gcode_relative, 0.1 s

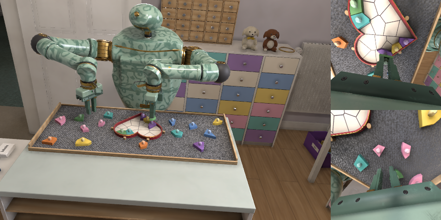R 447 -222 67, 0 1 -100, 80 -60 0, 20. L 455 58 77, 0 1 -100, -99 15 0, 13. Base. Camera 1533 108 734, -86 1 -51, -3 100 6

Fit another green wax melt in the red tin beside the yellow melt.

T1 G91 G1 X-1.3 Y-13.0 Z-2.8 A0.2 B-0.3 C2.5 S19.7
T2 G91 G1 X-4.9 Y-13.7 Z-0.6 A-0.1 B0.4 C1.8 S8.7
